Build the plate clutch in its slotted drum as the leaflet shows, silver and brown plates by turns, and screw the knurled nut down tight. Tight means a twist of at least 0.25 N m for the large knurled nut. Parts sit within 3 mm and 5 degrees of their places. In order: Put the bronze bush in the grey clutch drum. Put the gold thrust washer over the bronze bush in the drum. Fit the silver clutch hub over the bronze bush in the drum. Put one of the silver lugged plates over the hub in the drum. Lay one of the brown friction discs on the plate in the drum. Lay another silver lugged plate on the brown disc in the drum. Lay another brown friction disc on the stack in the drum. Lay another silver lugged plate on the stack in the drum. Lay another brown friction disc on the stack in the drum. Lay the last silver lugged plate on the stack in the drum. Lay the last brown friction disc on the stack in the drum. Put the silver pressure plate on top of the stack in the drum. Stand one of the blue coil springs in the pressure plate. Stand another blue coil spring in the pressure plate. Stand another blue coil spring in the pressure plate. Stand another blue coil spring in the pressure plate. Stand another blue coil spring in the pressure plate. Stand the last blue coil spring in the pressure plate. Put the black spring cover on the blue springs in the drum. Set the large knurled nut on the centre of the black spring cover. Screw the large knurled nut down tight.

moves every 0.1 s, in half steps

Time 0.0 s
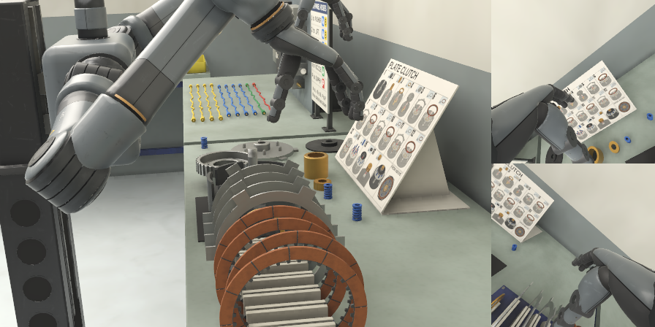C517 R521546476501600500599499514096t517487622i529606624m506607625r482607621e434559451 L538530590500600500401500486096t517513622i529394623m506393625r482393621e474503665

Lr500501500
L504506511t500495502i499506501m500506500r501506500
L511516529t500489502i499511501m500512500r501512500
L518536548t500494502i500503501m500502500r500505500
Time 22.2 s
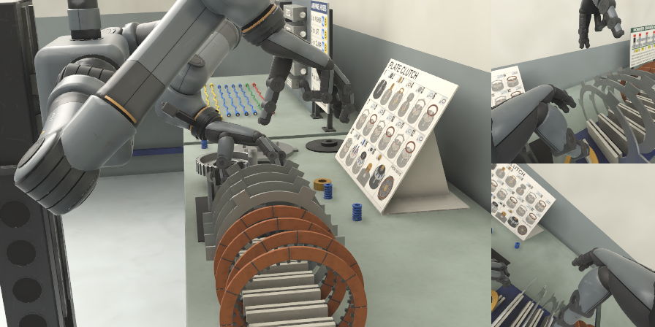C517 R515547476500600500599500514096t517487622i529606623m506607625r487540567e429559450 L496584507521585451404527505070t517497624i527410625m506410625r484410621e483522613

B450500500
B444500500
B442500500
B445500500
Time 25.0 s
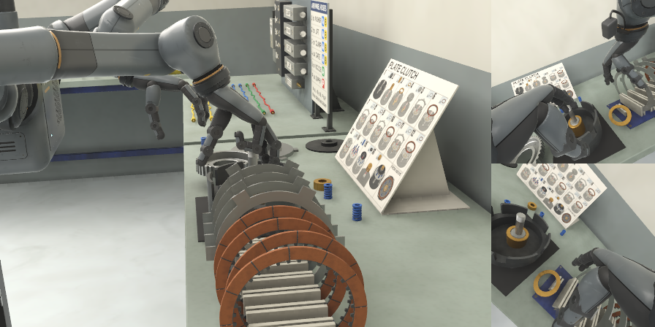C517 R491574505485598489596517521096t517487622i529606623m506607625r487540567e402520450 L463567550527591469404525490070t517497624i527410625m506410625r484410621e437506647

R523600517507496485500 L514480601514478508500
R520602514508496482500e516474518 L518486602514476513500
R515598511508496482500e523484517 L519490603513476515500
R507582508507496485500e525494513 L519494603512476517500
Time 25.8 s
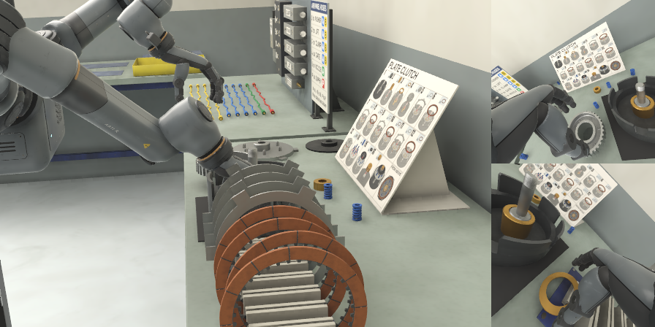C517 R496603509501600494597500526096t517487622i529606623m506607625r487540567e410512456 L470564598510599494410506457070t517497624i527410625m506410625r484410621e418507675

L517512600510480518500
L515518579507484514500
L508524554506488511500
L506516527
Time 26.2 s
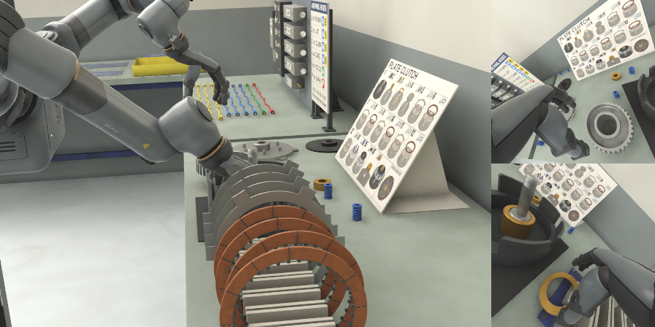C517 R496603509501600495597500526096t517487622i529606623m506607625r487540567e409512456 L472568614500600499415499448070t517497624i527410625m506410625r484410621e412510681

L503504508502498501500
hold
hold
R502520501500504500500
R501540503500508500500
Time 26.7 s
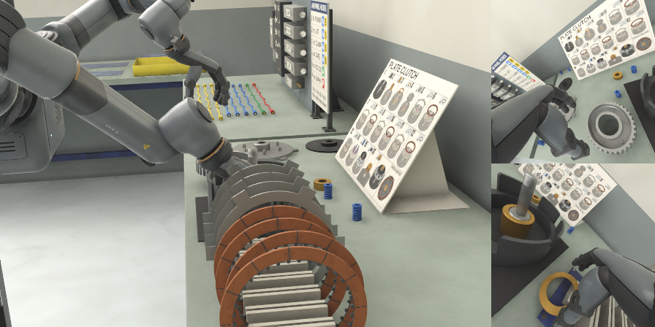C517 R496604509501600495597500526096t517487622i529606623m506607625r487540567e411511457 L473568614500600500415500448070t517497624i527410625m506410625r484410621e411510681

R499540502500506500500
R499528502501504498500
R500522500 L498500499
R498520499
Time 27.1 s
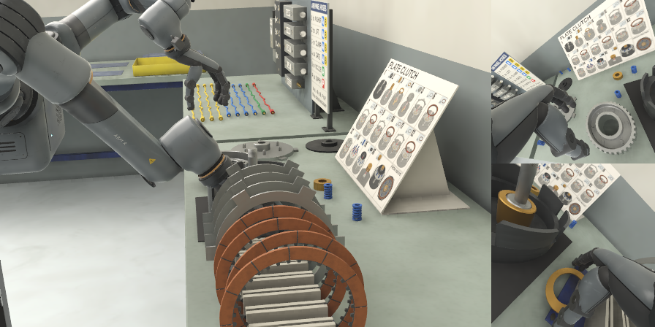C517 R496611510501600495598500521096t517487622i529606623m506607625r487540567e415512459 L473568614500600500415500448070t517497624i527410625m506410625r484410621e411510681

R500512500
hold
hold
hold
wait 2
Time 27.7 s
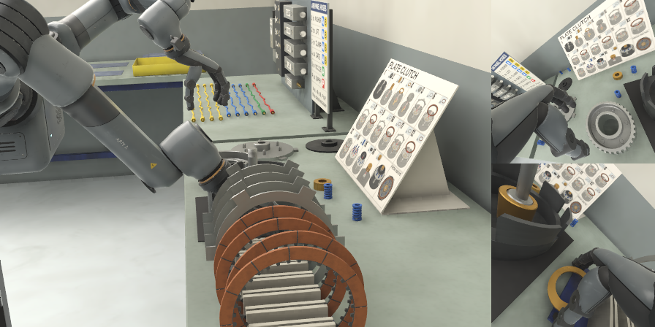C517 R496614510502600495598500521096t517487622i529606623m506607625r487540567e416512459 L473568614500600500415500448070t517497624i527410625m506410625r484410621e411510681

hold
Rt500505502i499495501m500494500
Rt500511502i499489501m500489500
Rt500511501i499488501m500488500
Rt500503500i500495500m500495500
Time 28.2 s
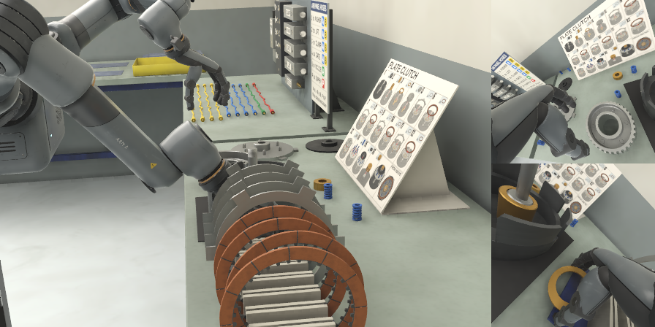C517 R496614510502600495598499522085t517495623i528597624m506596624r487540567e416512459 L473568614500600500415500448070t517497624i527410625m506410625r484410621e411510681

Rt500499500i500501500m500495500
Rt500507501i500497500m500498500
Rt501518502i499492501m500494500r500500498
Rt501526501i499486501m500491500r500500497
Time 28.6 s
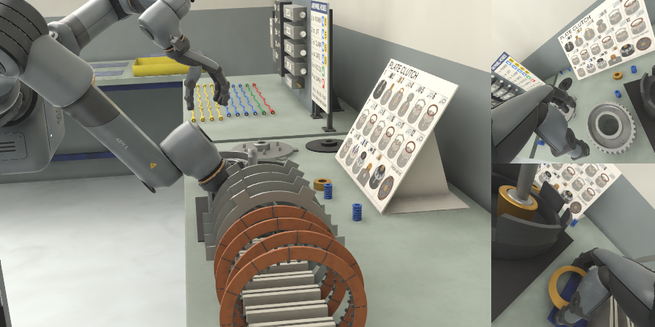C517 R496614510502600495598499522080t516498624i528598624m506592624r487540566e416513459 L473568614500600500415500448070t517497624i527410625m506410625r484410621e411510681

Rt501526501i499484502m500490500r500500497
Rt502526500i498480501m500492499r500500497
Rr500500497
Rm500494500r500500497
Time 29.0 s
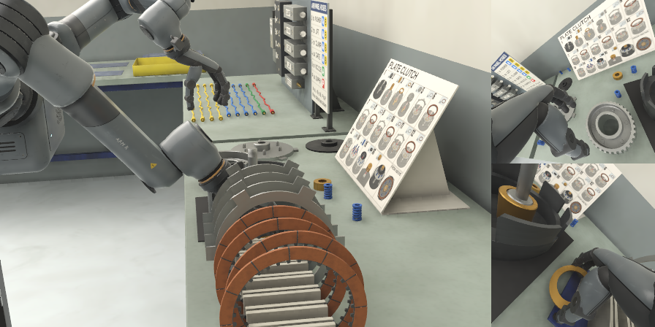C517 R496614510502600495598499521076t516499624i528597624m506588624r487540562e416513459 L473568614500600500415500448070t517497624i527410625m506410625r484410621e411510681

Rt503526500m500495500r500500497
R500492500
R500476500r500501497
R500460500
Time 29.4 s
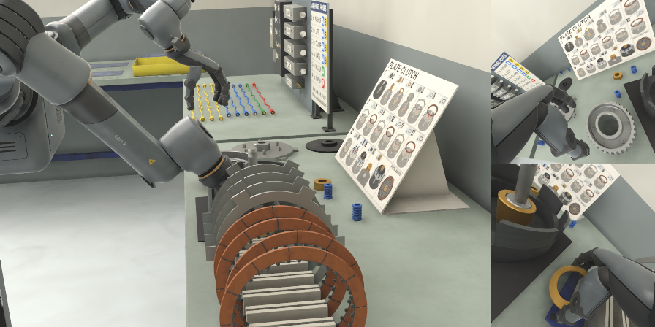C517 R496612510502600495598500521076t516499624i528597624m506587624r487540559e415512459 L473568614500600500415500448070t517497624i527410625m506410625r484410621e411510681

R500444500
R502428501499498502500t504525500m500496500r500501499
R503412503496496505500
R503402503494494508500
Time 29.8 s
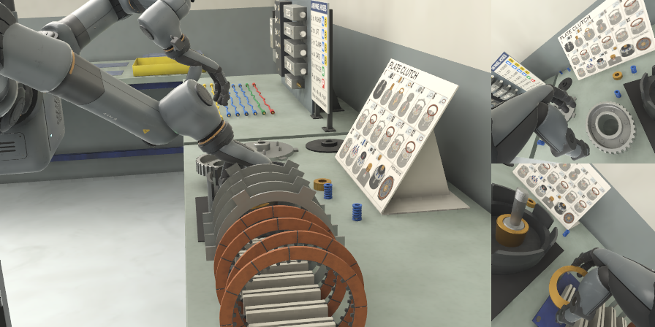C517 R497594510500600494597501523076t517499624i528597624m506587624r487542557e407511455 L473568614500600500415500448070t517497624i527410625m506410625r484410621e411510681

R500398500492492512500 L500500500
R496394494492492512500
R491394485493490510500
R483398475497490507500
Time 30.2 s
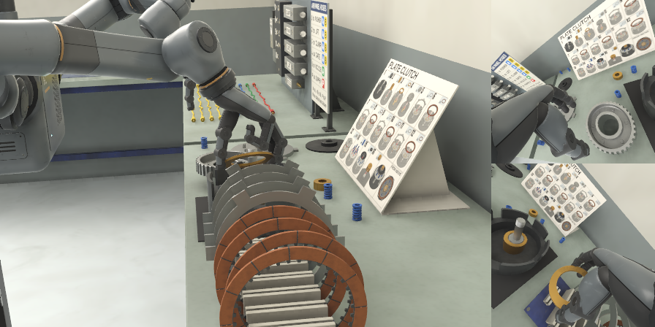C517 R495571508494599489595509530076t517499624i528597624m506587624r487542557e403515452 L473568614500600500415500448070t517497624i527410625m506410625r484410621e412510681

R477402463498490504500t502524500i498482501m500497500r500501499e492596464
R472410450500488500500e493600473
R467418437503488497500e487594481
R468430424505490494500t503522500i498484501m500498500
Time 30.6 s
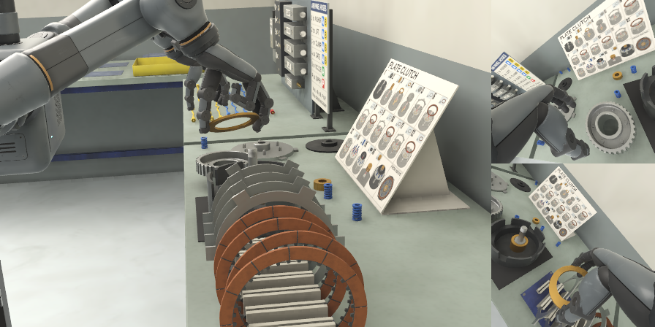C517 R490555498496599491593507537076t517499624i528597624m506587624r486543556e401538445 L473568614500600500415500448070t517497624i527410625m506410625r484410621e411511681

R470450412506492492500
R475476414506494492500t502521501i498485502
R482504433504496495500t502519501m500498500
R490516458501498498500t502517501i498485502m500499500
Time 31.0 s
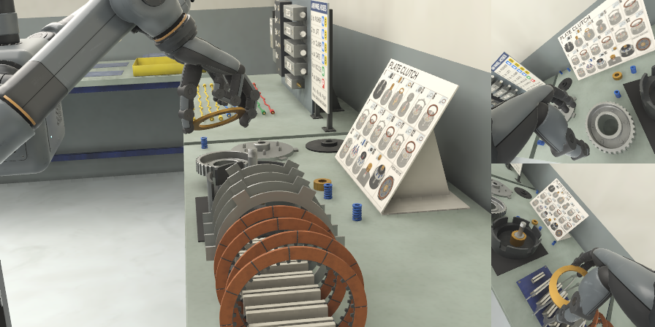C517 R485549482502600496590500543077t517500624i528598624m506588624r486543556e396555444 L473568614500600500415500448070t517497624i527410625m506410625r484410621e411511681

Rt502519500i498481501m500498500
Rt502522500i498480501m500496500
Rt502523500
Rt502522501i498485502m500498500
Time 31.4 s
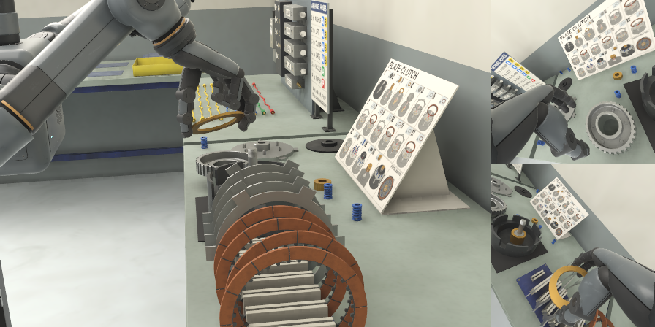C517 R484551480503600495590500543076t517499623i528597624m506587624r486543556e396557445 L473568614500600500415500448070t517497624i527410625m506410625r484410621e411511681

R499500497t502518501i499486502m500499500 B503500505
Rt502517501i499487501m500501500 B512500519
R504500502t502517501i498483501m500499500 B522501538
R510502507t502520501i498482502m500497500 L506504507 B529501551
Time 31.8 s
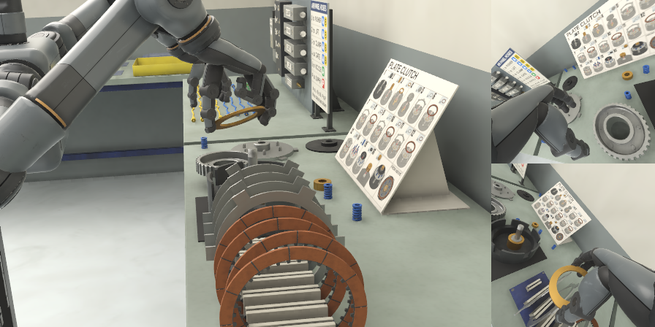C517 R496551490503600496587499549077t517499624i528597624m506588624r486543556e407557447 L474568623500600500419500441070t517497624i527410625m506410625r484410621e410511685

B530501550
R502498505i498483502m500498500 B524501538
Rt502522500i498481501m500497500 B513500521
R488496492t502523500 L493494492
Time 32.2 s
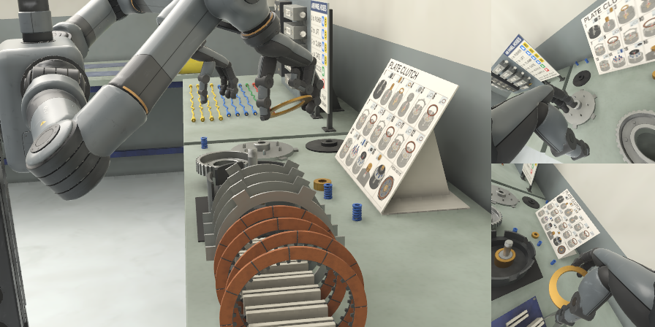C517 R514551507503600495582501558077t517499624i528597624m506588624r486543556e431556456 L478569637500600499425499434070t517497624i527410625m506410625r484410621e405511692

R489496491
Rt502521501i498484502m500498500
Rt502520501i498485501
Rt502519501m500499500
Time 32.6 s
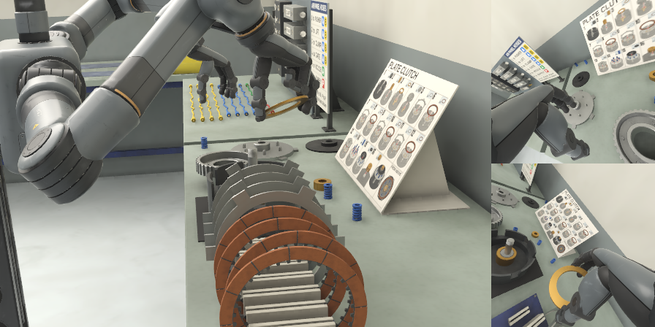C517 R512551505503600496582500557077t517499624i528597624m506588624r486543556e430557455 L478568635500600500425500434070t517497624i527410625m506410625r484410621e406511691

Ri498482501
Ri498484502
Ri498486502
Ri498484502
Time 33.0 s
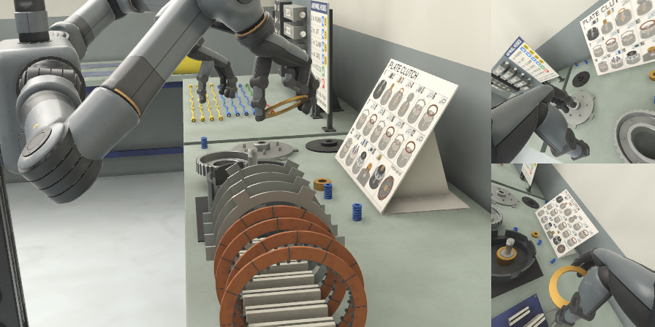C517 R512551505503600496582500557077t517499624i528598624m506588624r486543556e430557455 L478568635500600500425500434070t517497624i527410625m506410625r484410621e406511691

Rt502520501i498482501m500498500
R495496520t502522501i498481501m500497500
R489492543502500501500i498481501
R484500570504500502500i498483502
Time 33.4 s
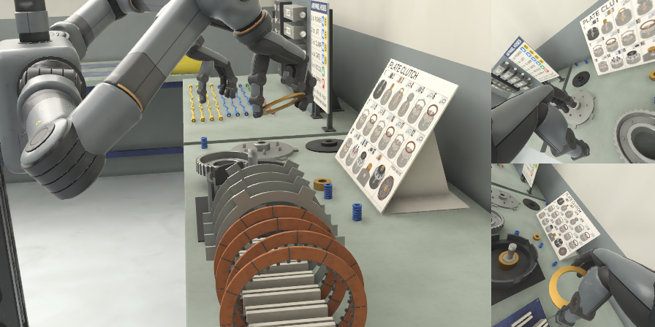C517 R511550509503600496582500557077t516499624i528597624m506587625r486543556e431555456 L478568635500600500425500434070t517497624i527410625m506410625r484410621e406511692

R481514590505500502500
R478526598508500506500t503523500i498481501
R478530598513500510500t503525500i498479501m500496500
R476536592518500515500e509478500
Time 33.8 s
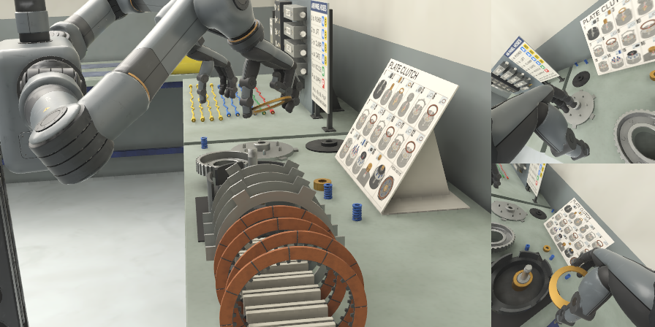C517 R506556533497600503582501557076t517499624i528597624m506587625r486543556e435550456 L478568636500600500425500434070t517497624i527410625m506410625r484410621e406511692

R472544586522498519500t502524500i498483501m500497500
R471554579526498520500t502523500
R476564573527498523500t502522500i498484501
R481572562525498522500t503521501m500498500
